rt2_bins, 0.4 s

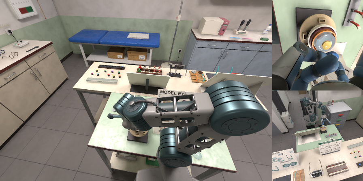R 341 236 173, 31 -5 -95, 74 -62 28, 33, tips 0 14 140, 126 0 136, 0 65 158, 24 0 99. Base. Camera 21 176 733, 71 12 -69, 17 -99 0

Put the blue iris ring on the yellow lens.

0 133 134 103 128 128 128 226 128 128 128 128 128 128 128 128 128 128 128 128 128 128 128
